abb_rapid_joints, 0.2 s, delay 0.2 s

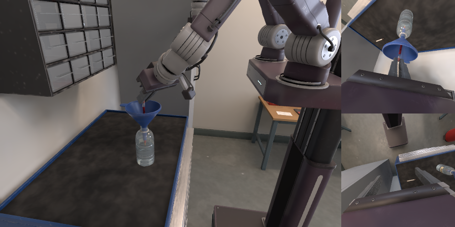R joints -22 18 93 0 68 22, 404 -51 1302, 0 0 -100, 0 100 0, 110. L joints 35 44 94 66 51 -123, 549 301 1207, 56 -47 -68, 64 77 0, 7. Torso joints 899. Camera 372 878 1435, 14 -90 -42, -99 -16 1
T_ROB_R: MoveAbsJ [-21.6,18.5,93.2,-0.1,68.3,21.6], vmax, fine, tool0;
T_ROB_R: g_MoveTo 110.0;
T_ROB_L: MoveAbsJ [34.6,43.5,94.4,66.2,50.5,-123.0], vmax, fine, tool0;
T_ROB_L: g_MoveTo 7.4;
Set_torso [898.6];

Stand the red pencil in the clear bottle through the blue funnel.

T_ROB_R: MoveAbsJ [-21.6,18.5,93.2,0.0,68.4,21.7], vmax, fine, tool0;
T_ROB_L: MoveAbsJ [28.9,44.2,89.6,50.4,44.1,-105.6], vmax, fine, tool0;
T_ROB_L: g_MoveTo 8.0;
